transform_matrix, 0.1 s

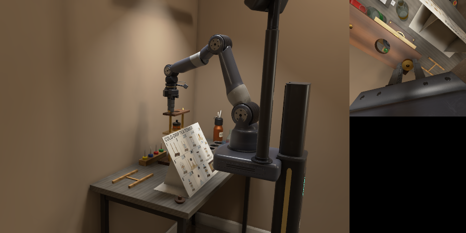R 523 -89 333, -1 0 -100, -78 62 1, 29. Base. Camera -305 1444 614, 46 -87 -18, -88 -47 3
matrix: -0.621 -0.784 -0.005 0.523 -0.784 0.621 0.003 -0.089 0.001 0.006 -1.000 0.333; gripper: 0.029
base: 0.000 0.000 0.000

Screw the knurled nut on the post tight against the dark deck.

matrix: -0.928 -0.372 -0.004 0.523 -0.372 0.928 0.005 -0.088 0.002 0.006 -1.000 0.333; gripper: 0.023
